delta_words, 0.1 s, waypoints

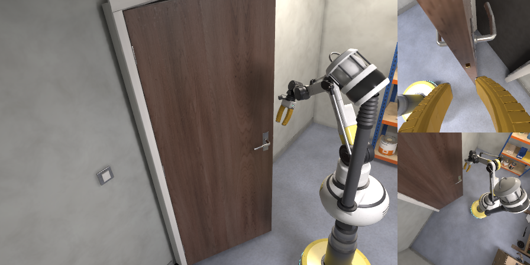R 420 1135 1702, -40 87 -28, -45 7 89, 40. Camera 2232, -7 56 83, 99 13 0

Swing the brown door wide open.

R left 12 away 27 tipnear 3 tipleft 1 close 1
